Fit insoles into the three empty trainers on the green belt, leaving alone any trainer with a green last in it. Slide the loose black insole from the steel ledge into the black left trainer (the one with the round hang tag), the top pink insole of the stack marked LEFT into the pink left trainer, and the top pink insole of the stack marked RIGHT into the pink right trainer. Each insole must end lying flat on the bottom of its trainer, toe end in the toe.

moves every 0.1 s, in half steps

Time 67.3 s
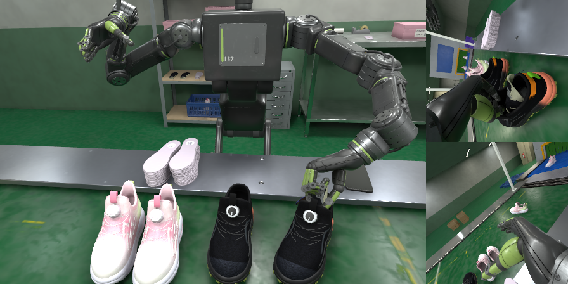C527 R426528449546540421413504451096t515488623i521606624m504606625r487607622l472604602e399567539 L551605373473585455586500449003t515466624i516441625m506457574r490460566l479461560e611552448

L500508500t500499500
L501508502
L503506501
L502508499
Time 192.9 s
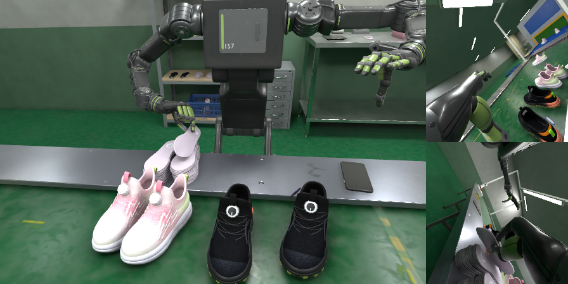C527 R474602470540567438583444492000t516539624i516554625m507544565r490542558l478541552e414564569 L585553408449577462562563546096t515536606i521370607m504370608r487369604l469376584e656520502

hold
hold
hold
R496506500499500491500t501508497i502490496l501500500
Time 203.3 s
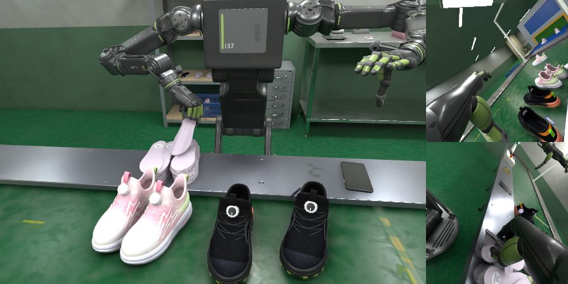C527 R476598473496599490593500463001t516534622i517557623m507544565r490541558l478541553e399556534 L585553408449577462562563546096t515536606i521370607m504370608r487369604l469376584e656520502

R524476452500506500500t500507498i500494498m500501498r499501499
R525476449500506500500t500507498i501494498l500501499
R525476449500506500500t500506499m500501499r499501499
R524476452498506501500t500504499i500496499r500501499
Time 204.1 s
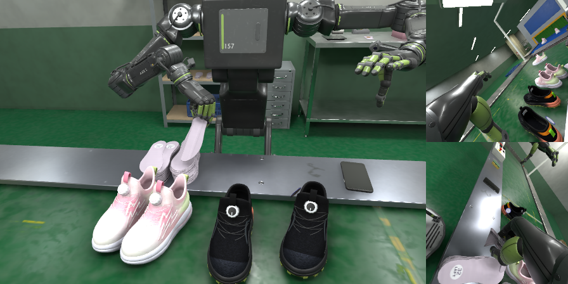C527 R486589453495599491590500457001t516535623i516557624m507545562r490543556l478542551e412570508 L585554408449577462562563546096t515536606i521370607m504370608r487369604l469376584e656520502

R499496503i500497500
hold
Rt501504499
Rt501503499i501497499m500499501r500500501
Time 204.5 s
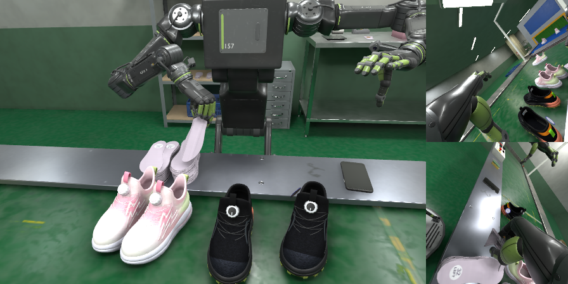C527 R487588453495599491590500457003t516534623i516559625m507545562r490543556l478542551e412570508 L585553408449577462562563546096t515536606i521370607m504370608r487369604l469376584e656520502

R494500509500498500500t500501500i500498500m500499503r500500502l501499502
R484504524500490500500m500499504r500499503
R476506537499484498500l501499503
R472506541500482500500m500500503r500499502
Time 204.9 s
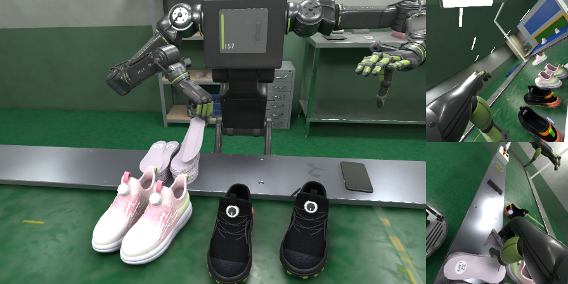C527 R484589457496599490593500463006t516532624i515561626m507544566r490542559l479541553e409568513 L585554408449577462562563546096t515536606i521370607m504370608r487369604l469376584e656520502

R472506541500482500500
R472506539500482500500t500503500i500497499r500500501
R475512539500482500500t500502500i500498499m500500502r500500502l500499501
R482526539500484500500m500500502l500499502
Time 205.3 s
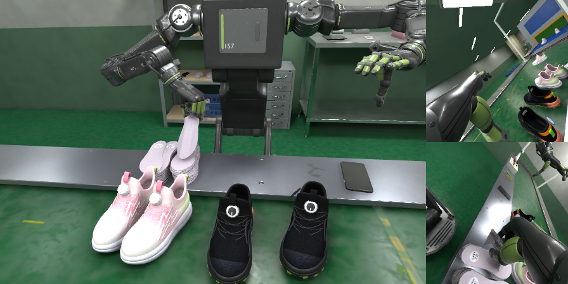C527 R478591465497599489597500476007t516531625i515561626m507544568r490541560l479540555e402562523 L585553408449577462562563546096t515536606i521370607m504370608r487369604l469376584e656520502

R488536541502488499500t500502499i500498499m500500503r500499502
R488538541502490499500r500499502l500500502
R490540537500490500500t500503499m499500502
R498542530t501506499i501494499m499500500
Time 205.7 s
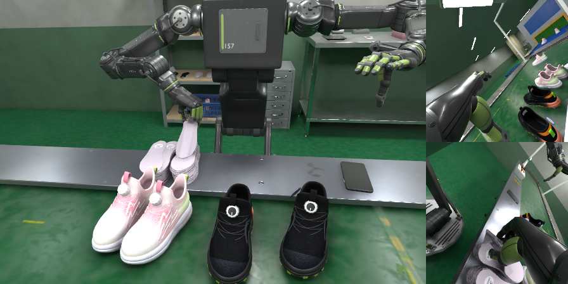C527 R476600474499599490599500484009t515529624i515562625m507544571r490540563l478540557e399557532 L585553408449577462562563546096t515536606i521370607m504370608r487369604l469376584e656520502

R501544523t501507499i501493499m500500499r500501499l501500499
R501544521t501508498m500500497r500501498l501501498
R501538516t500506499m500500497r500500497
R502526511t500504499i500497499r500501498l500501498
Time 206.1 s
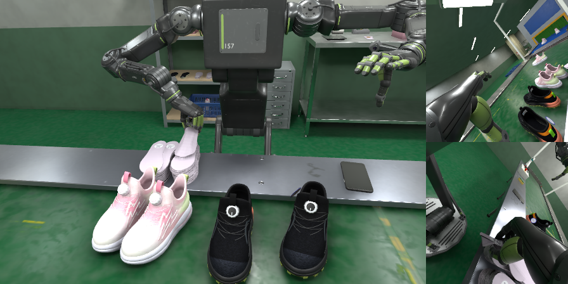C527 R477609478498599490599500485004t516533624i516559625m506544568r490541561l479540556e400558536 L585553408449577462562563546096t515536606i521370607m504370608r487369604l469376584e656520502

R500516504l500500499
R499512503t500503499
R499508503t500503499
R499504503t500502500i500498500m500500501r500499501l500499501
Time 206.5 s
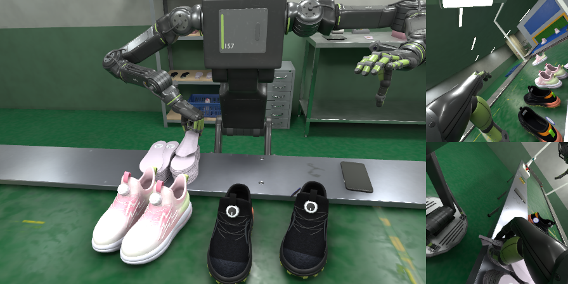C527 R477612478498599490599500485006t516531624i516560625m506544568r490542560l479540555e400559537 L585553408449577462562563546096t515536606i521370607m504370608r487369604l469376584e656520502

Rm500500502
Rr500499502
Rt500503499i500497499m500500502l501500501
Rt500502499i500498499
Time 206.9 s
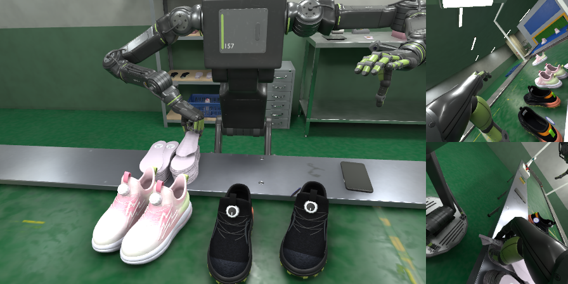C527 R477613478498599490599500485008t515530625i515562626m506544569r490540562l478540556e400559537 L585553408449577462562563546096t515536606i521370607m504370608r487369604l469376584e656520502

Rt500501500i500499500m500500501r500500499l500501500
R498500501t500499500i500501500m500500499l499500499
Rt500497500i500502500
Rt501496500i500503500
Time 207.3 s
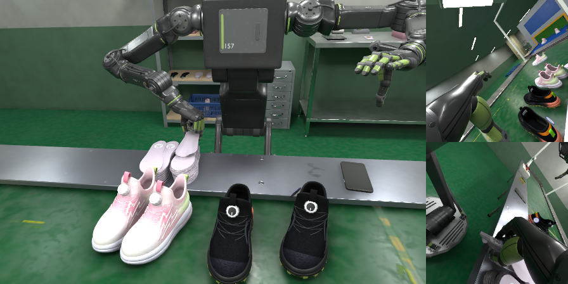C527 R477613478498599490599500485014t515526625i515566626m506544569r491540561l478540555e400559537 L585553408449577462562563546096t515536606i521370607m504370608r487369604l469376584e656520502

Rt500488499i500513499m500500502r500500502l501500502
Rt500489499i500513498
Rt499491499i500510498r499500503
Rm500500503l500500502
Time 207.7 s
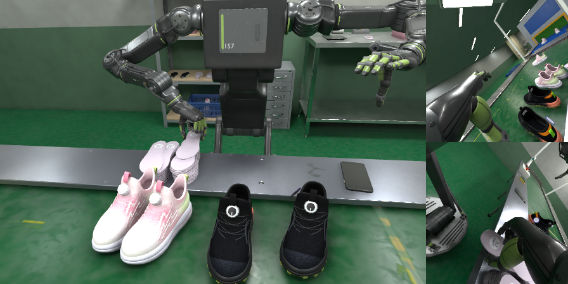C527 R477613479498599490599500485033t515514624i515579625m506544571r490540563l479540557e400559537 L585553408449577462562563546096t515536606i521370607m504370608r487369604l469376584e656520502

Rt500503500i500498500m500500503r500500502
Rt500505500i500496501r500500502
Ri500496501l500500501
Rt500504500
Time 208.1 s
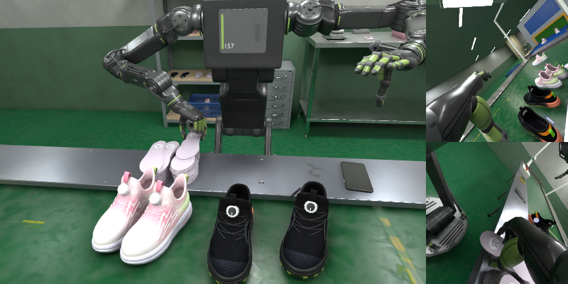C527 R477613479498599490599500485030t515516624i515578625m506544574r490540566l478540559e400559537 L585553408449577462562563546096t515536606i521370607m504370608r487369604l469376584e656520502

R500500500t500501500i500499500
Rt500498500i500501499r500500499l500500499
hold
R498498501
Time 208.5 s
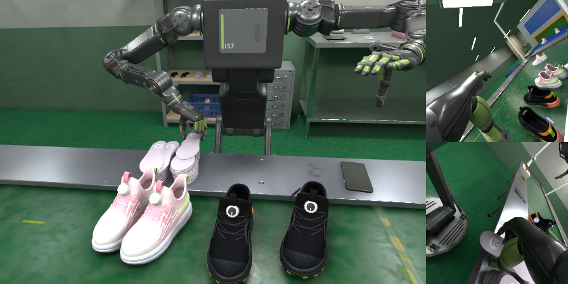C527 R477613478498599490599500485032t515514624i515579625m506544574r490540565l478540559e400559537 L585553408449577462562563546096t515536606i521370607m504370608r487369604l469376584e656520502

hold
hold
R501494502504498500500
R502492503506496498500t500504500i500496501r500500501l501499501
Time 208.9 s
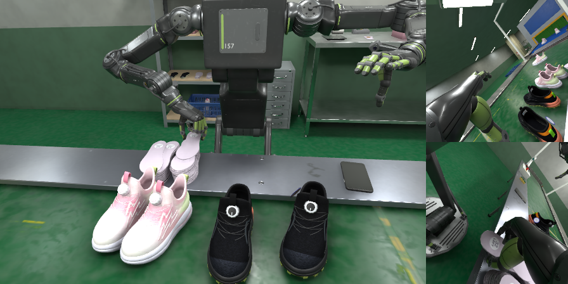C527 R477612479499600491599500485032t515514624i515579625m506544574r490540565l478540558e400559537 L585553408449577462562563546096t515536606i521370607m504370608r487369604l469376584e656520502

R501494502504498500500i500497501m500500499
Rm500500498r500500499l501500499
R498498501t500504500i500497500r500500498
Rm500500498
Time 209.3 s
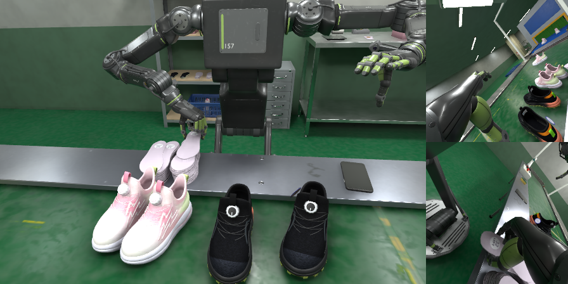C527 R477612479499600493599500486030t515516624i515578626m506544572r490540564l479539558e401560536 L585553408449577462562563546096t515536606i521370607m504370608r487369604l469376584e656520502

Ri500496500r500501498l500500499
Rt500503500
R499498503502500499500t500503500m500500499l500500499
R502498515506500498500t500504499i501496499
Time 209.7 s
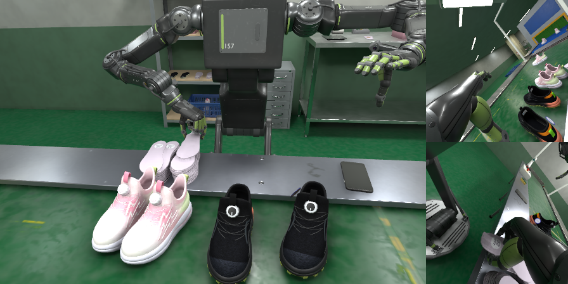C527 R477612479499600493599500486027t515518625i515576626m506544571r490541563l479539557e400559536 L585553408449577462562563546096t515536606i521370607m504370608r487369604l469376584e656520502

R503498527513500499500i501497499
R502498534515500498500t500502500
R503498531515500498500i500499500m500500501r500500501l500500501
R503498519t500502500
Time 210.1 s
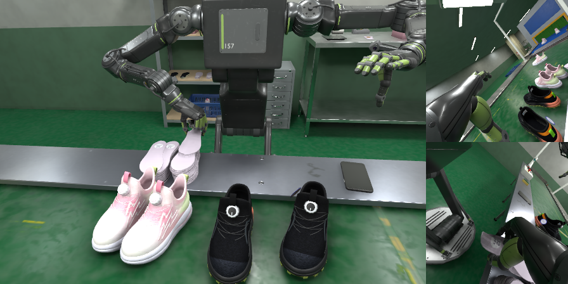C527 R478612486500600503599500486026t515518624i515575625m506544570r490541563l479539557e400558536 L585553408449577462562563546096t515536606i521370607m504370608r487369604l469376584e656520502

R500498507504500500500i500498500
Ri500498500
Rt501501500
Ri500499500
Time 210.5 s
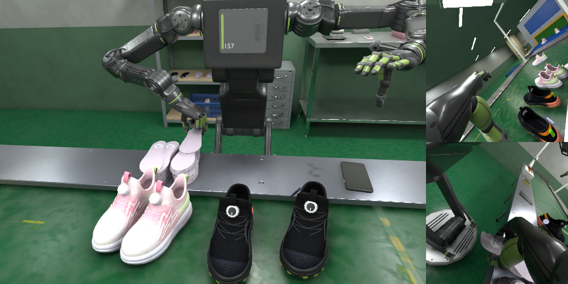C527 R478611486501600505599500486025t515519624i515575625m506544571r490541563l478539558e400558536 L585553408449577462562563546096t515536606i521370607m504370608r487369604l469376584e656520502

R499500498m500500501r500499501
R498500497t500501500i500499500
Rr500501500
Rt500499500i500501500m500500499r500501499
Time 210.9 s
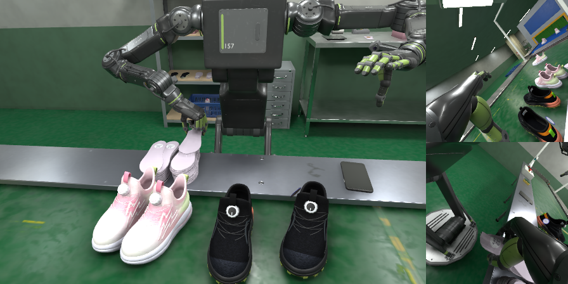C527 R478612486501600506599500486026t515518624i515576626m506544572r490540564l478539558e400558536 L585553408449577462562563546096t515536606i521370607m504370608r487369604l469376584e656520502

R500498500t500497500i500503500
Rt500495500i500505500
Rt500484500i500516500m500500501r500499501l500500501
Rt500483499i501517499m500500502
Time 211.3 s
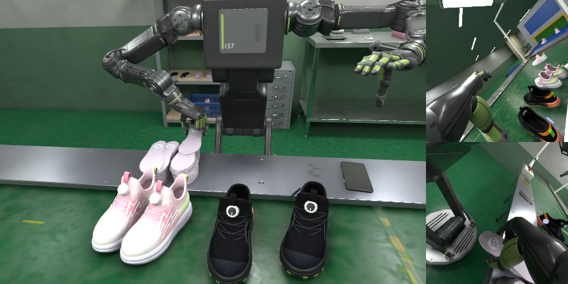C527 R478612486501600505599500486037t515512625i515583626m506544571r490541564l478539558e400559536 L585553408449577462562563546096t515536606i521370607m504370608r487369604l469376584e656520502

Rt500489500i500509500m500500503r500500502
Rt500498500r500500502l501500501
Ri500497500
R499498498497500499500
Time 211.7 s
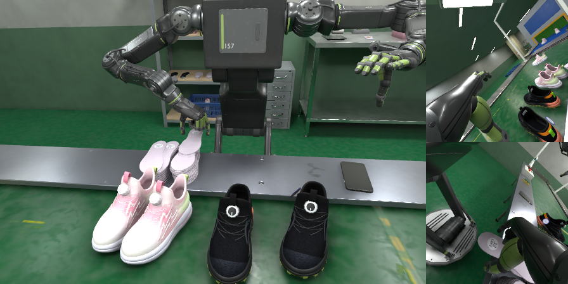C527 R478611486501600505599500486052t515501625i515592626m506544574r490540566l479539559e400559536 L585553408449577462562563546096t515536606i521370607m504370608r487369604l469376584e656520502

R497494488491500501500
R496492474483500503500
R495490470481500503500
R496490472481500503500
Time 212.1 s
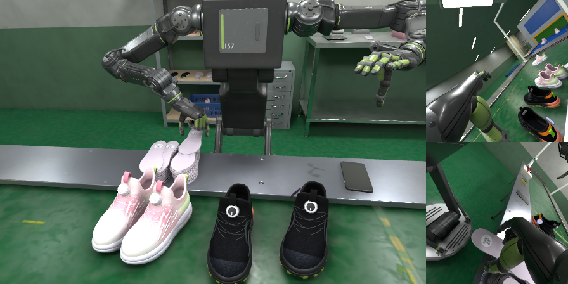C527 R477610481499600495599500486051t515502625i515591625m506544574r490540566l479539559e400558536 L585553408449577462562563546096t515536606i521370607m504370608r487369604l469376584e656520502

R498494482487500501500
R498498494
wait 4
R499498503
hold
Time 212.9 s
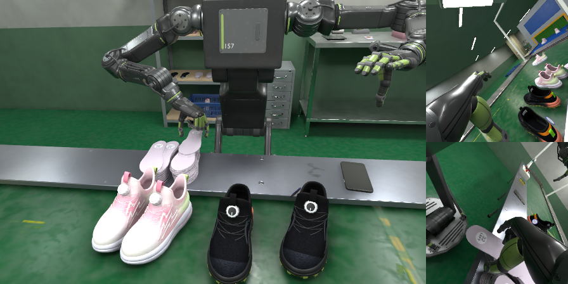C527 R477609478499599489599500486051t515502625i515591625m506544574r490540566l479539559e400558536 L585553408449577462562563546096t515536606i521370607m504370608r487369604l469376584e656520502

hold
hold
R501506497500496500500t500499500i500501500
R502512492500494500500
R501518494
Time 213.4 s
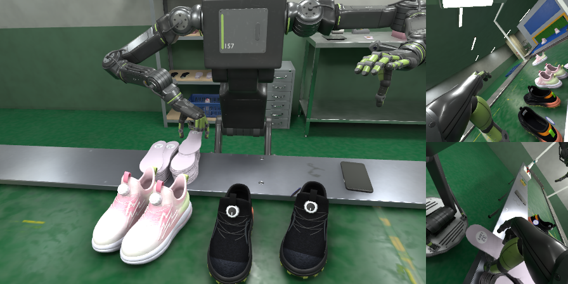C527 R477611477499599489599500488052t515501625i515592625m506544574r490540566l479539559e401560535 L585553408449577462562563546096t515536606i521370607m504370608r487369604l469376584e656520502

R500520500
R498512501
hold
hold
Rt500505500i500493500
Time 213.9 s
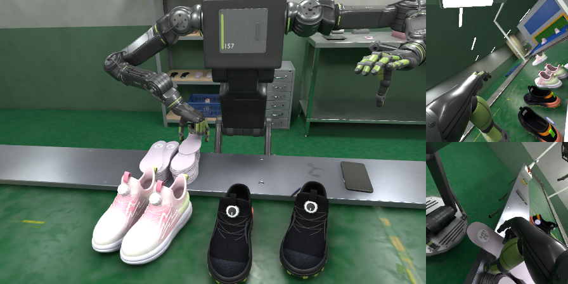C527 R477614477499599489599500489052t515501625i515592625m506544574r490540566l479539559e401561535 L585553408449577462562563546096t515536606i521370607m504370608r487369604l469376584e656520502

Rt500511500i500487500
Rt500511500i500487500
Rt500511500i500489500
Rt500510500i500495500
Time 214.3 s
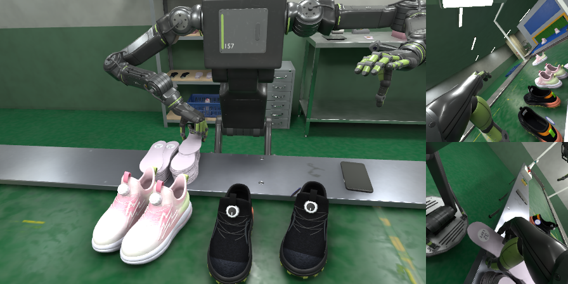C527 R477614477499599489599500489034t515512625i515578625m506544574r490540566l479539559e401561535 L585553408449577462562563546096t515536606i521370607m504370608r487369604l469376584e656520502

Rt500502500i500496500
Rt501512498i502485497m500500498r500500498l500500498
Rt502523496i503474494m500500497r500500497
Rt502528494i503473493m500500497l501500497
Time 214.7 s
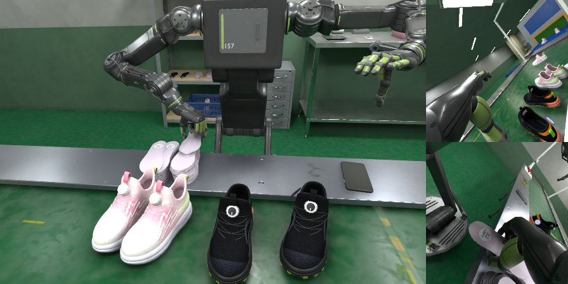C527 R477614477499599489599500489024t516518624i516569624m506544572r490540564l479539558e401561535 L585553408449577462562563546096t515536606i521370607m504370608r487369604l469376584e656520502

Rt501527493i502477493m500500497r500500497
Rt500517496i501487497m500500497r500500497l501501498
Rt499507499i500495500m500500497l500500498
Rt499499501i499501501m500500497r500500497l500500498
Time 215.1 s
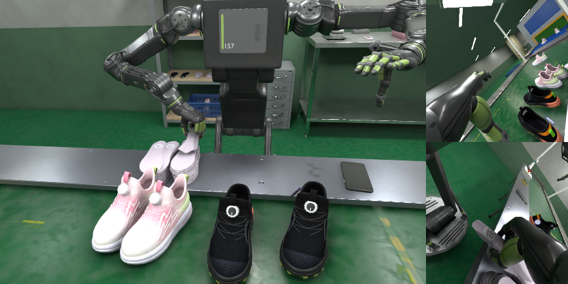C527 R477614477499599489599500489008t516529622i517561623m507544568r490540561l479540555e401561535 L585553408449577462562563546096t515536606i521370607m504370608r487369604l469376584e656520502

Rt499496501i499503501l500500498
R498494501t500497501i499502501m500500497r500501497l500501498
R498486501t501499500i500500501m500500499r499501499
R500482500t501501500i500498500m500500502r499501501l500500501e500502500
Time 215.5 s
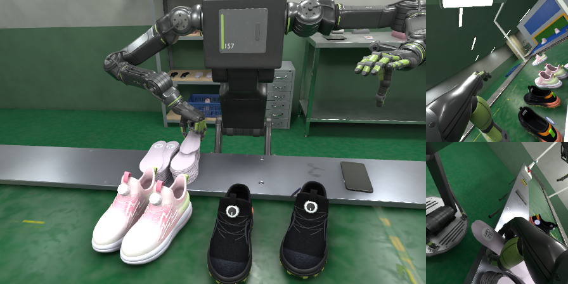C527 R477612477499599489599500489025t515518624i515571626m507544564r490541558l479541553e401560535 L585553408449577462562563546096t515536606i521370607m504370608r487369604l469376584e656520502

R500482500t500502500i500497500r500500501
R499482503t500502500i500498500m500500501l500500501
R498482501t500506500i501495499m500499508r500499507l500499506
R498484501t501518497i503483496m500499505r500500505l501499504
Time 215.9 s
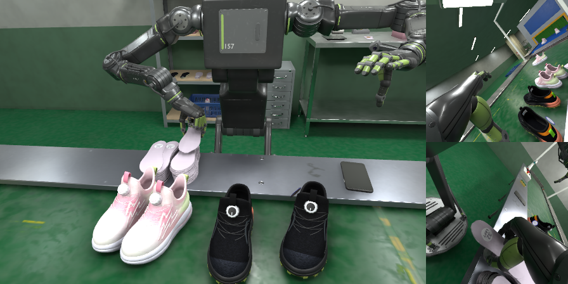C527 R478609477499599489599500489029t515515624i515573626m507544568r490540561l478540555e401560535 L585553408449577462562563546096t515536606i521370607m504370608r487369604l469376584e656521502

R498484501t502529494i504473492m500500501r500501501l501500501
R498484501t502532491i504470489m500500497r500500497
R500484500t502526493i503477492m500500497r500500497l501500497
R500480500t501521493i503481493m500500497r500500497l500500498
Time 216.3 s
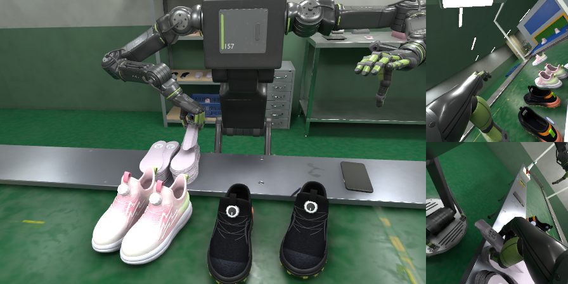C527 R477605477499599489599500489002t517533621i517556621m507543567r490541562l479540556e400559534 L585553408449577462562563546096t515536606i521370607m504370608r487369604l469376584e656521502

R500478500t501516495m500500497l500500498
R500476496t500516495i502484494m500501498r500500497l500500498
R501474487
R506470475t501517494i503486495m500501499r500501497l500501498
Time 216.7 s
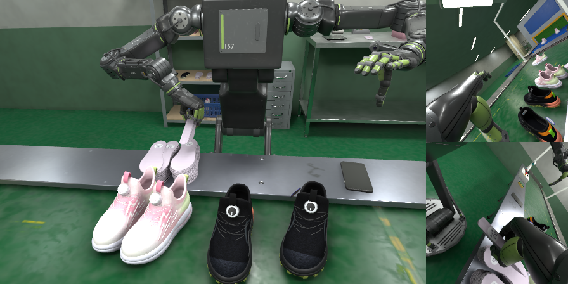C527 R478601476499599489599500489000t517537621i517551621m507544563r490541559l479540554e400558532 L585553408449577462562563546096t515536606i521370607m504370608r487369604l469376584e656521502

R507468462
R508466452t500516495i502488496
R509464447t500513496i502491497r499501499l500501499
R511464446t499510497i501494498
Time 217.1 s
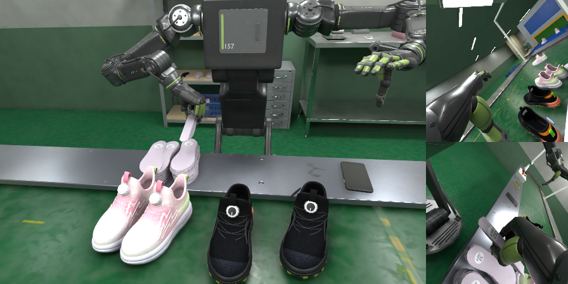C527 R480593466499599490599500489000t517537621i517550622m507546562r490542557l478541552e404563521 L585553408449577462562563546096t515536606i521370607m504370608r487369604l469376584e656521502

R510466451t499506499i500497499r499501499l500501499
R505478471t499502500i499501500r500501499
Rt499501500i499502501
Rt500502500i500500501
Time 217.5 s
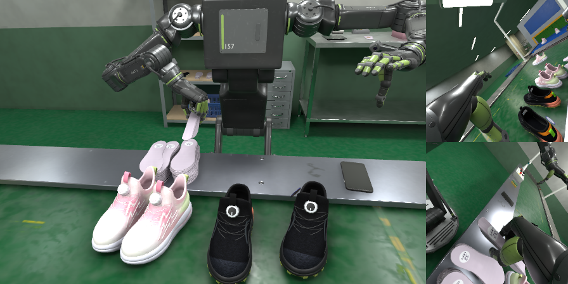C527 R481589459499599490599500489006t516531624i516558624m507546563r490543556l478542551e407565512 L585554408449577462562563546096t515536606i521370607m504370608r487369604l469376584e656521502

Rt500506499i500495499m500499501r500500501l501500501
Rt501510498i502490497
Rt501510498i502490497
R504494483503504498500t501514496i502486495
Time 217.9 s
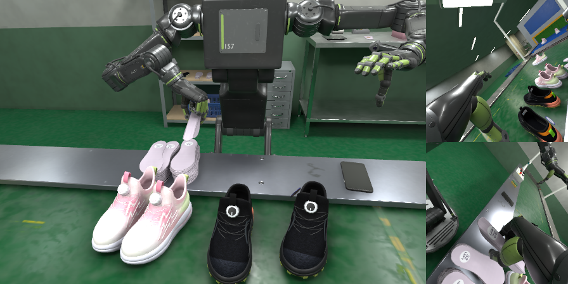C527 R481589459499599490599500489009t516529624i516560625m507545563r490543557l479542552e407565512 L585554408449577462562563546096t515536606i521370607m504370608r487369604l469376584e656521502

R511486446511514498500t502522493i503479492l500499500
R516482417517522497500t503528489i505474488
R517480407520524494500
R516478409520524494500t501518492i504481491m500500501r500500499l500500499
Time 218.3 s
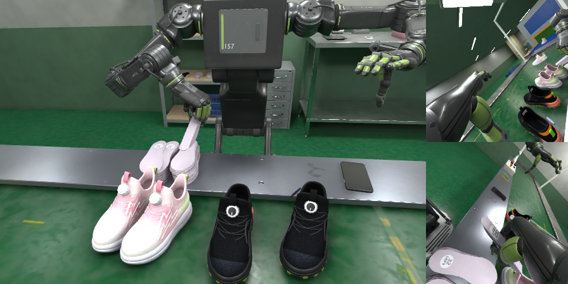C527 R484586443501600501597499475000t518540620i517551622m507545562r490543557l478541552e415567498 L585554408449577462562563546096t515536606i521370607m504370608r487369604l469376584e656521502

R516478409518524495500t500515494i503484492
R507482418516520495500t500514495i503484493
R489492434517516494500t500513496i502487495
R473500446516514492500t500510497i501489496r500501500
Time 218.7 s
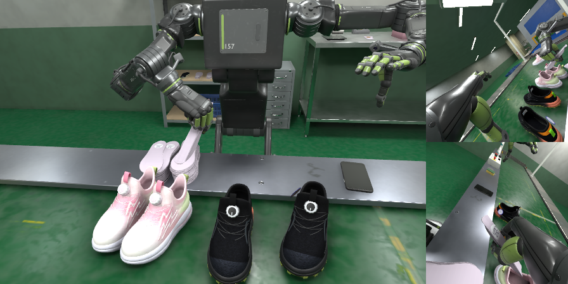C527 R486582426506599516592500461000t518539621i517551623m507545562r490542556l478541551e423564484 L585554408449577462562563546096t515536606i521370607m504370608r487369604l469376584e656520503

R468504449516514492500t500508498i502492497
R472510456515510493500t500505499i501495498l500501500
R483520473508506495500t499501500i500498500
R489528486507502496500i499498500
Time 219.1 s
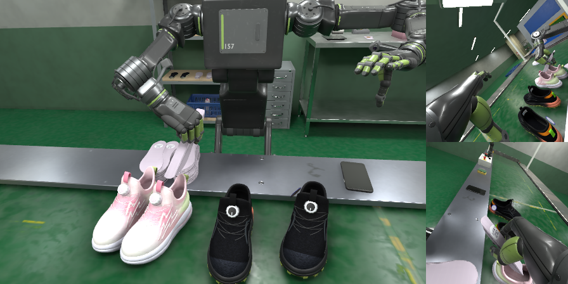C527 R481585417513596526589500454001t517534623i517556624m507545563r490543556l478542551e427562480 L585554408449577462562563546096t515536606i521370607m504370608r487369604l469376584e656520503

R492530491505500497500t500503499i500497499
R493524493503500498500t500505499l501499501
R493512497m500500501r500499501
Rt501511498i502489497
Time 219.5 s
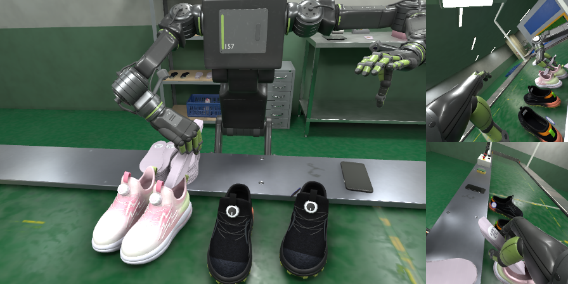C527 R480590415515594529589500454009t516529624i516560625m507545563r490543556l478541551e428563479 L585554408449577462562563546096t515536606i521370607m504370608r487369604l469376584e656520503

Rt502517495i503484494
R499498503t502521494i503480493r500500499
R497504499502500499500m500500499l500501499
R493514493505500497500t501518494i503482493
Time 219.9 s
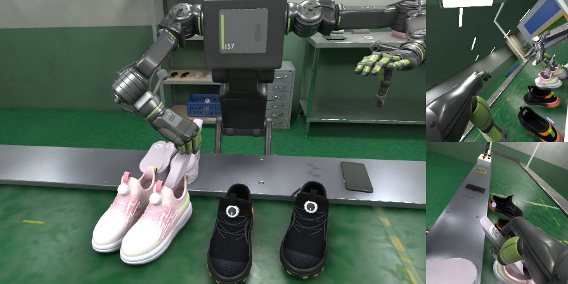C527 R480591415515594529589500454000t518537622i517554624m507545563r490543556l478541551e429563479 L585553408449577462562563546096t515536606i521370607m504370608r487369604l469376584e656520503

R491522486507500496500t500514495i502486494
R490524485507500496500t499506498i501494498r499501499
R487526480510500496500t499503499i500497499
R481530470513500494500t499502500i500499500
